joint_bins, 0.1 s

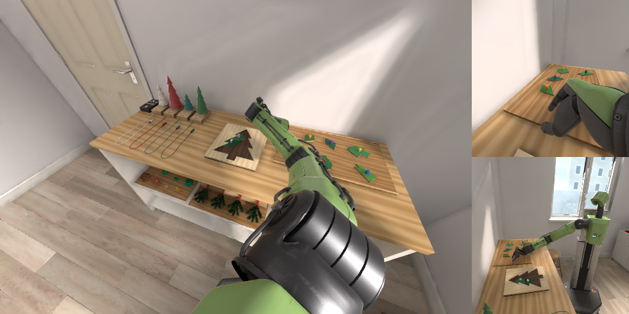R joints 21 57 73 -110 136, 373 -708 78, 17 -53 -83, -91 -41 8, 15, tips 15 26 124, 15 68 126, 6 44 74, -10 40 66. Torso joints 645. Base. Head -49 46. Camera 103 -61 562, 46 -52 -72, -75 -66 0

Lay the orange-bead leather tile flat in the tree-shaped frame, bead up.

128 128 128 128 128 39 128 128 128 128 128 128 128 128 128 128 128 128 128 130 128 118 128 128
